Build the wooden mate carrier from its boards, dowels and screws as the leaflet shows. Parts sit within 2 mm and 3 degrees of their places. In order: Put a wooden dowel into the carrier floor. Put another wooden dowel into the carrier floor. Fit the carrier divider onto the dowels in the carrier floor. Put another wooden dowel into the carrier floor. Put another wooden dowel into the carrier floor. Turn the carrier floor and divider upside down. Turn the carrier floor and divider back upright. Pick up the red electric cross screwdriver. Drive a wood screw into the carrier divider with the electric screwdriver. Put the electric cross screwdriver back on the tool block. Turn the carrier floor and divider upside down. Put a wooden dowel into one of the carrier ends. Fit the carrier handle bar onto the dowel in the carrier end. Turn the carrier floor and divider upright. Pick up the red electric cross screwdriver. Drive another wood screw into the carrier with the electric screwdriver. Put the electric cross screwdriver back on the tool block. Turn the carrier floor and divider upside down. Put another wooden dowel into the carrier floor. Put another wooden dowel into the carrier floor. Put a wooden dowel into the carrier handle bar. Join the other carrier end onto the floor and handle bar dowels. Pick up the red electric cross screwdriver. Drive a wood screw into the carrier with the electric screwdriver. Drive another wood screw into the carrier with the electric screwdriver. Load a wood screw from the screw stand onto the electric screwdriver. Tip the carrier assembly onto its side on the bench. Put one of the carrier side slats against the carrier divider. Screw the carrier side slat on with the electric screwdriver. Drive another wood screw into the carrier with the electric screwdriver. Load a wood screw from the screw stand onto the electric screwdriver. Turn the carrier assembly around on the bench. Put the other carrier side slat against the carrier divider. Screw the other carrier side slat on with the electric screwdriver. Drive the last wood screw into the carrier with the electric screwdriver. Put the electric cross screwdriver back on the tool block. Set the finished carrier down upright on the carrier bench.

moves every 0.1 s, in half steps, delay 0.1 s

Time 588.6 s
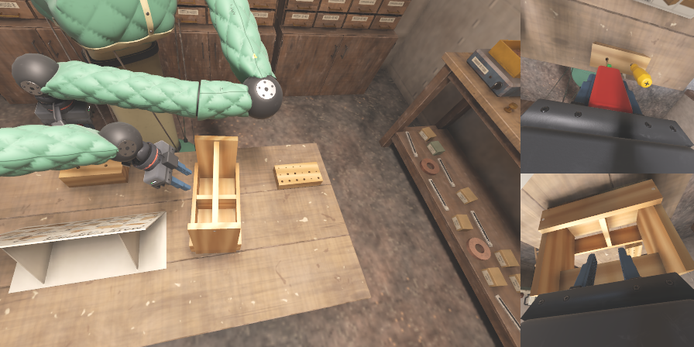C559 R469669339558581504494500600040e336570287 L392664368500600500401500483042e515620383

L503514504
L503516504
L501512504
L499510504
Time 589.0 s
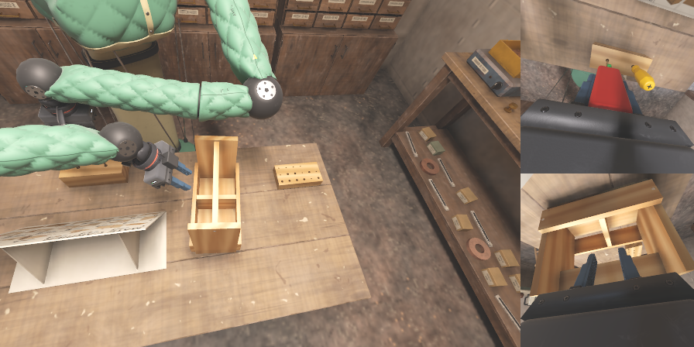C559 R469669339558581504494500600040e336570287 L392668368500600500401500483042e516622384

L498510502
hold
L501498504
hold
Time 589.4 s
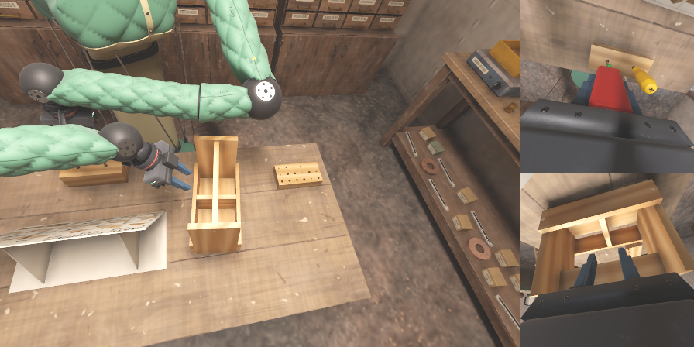C559 R469669339558581504494500600040e336570287 L392670368500600500401500483042e515622385

hold
hold
L500518502
L500542502
L501554504
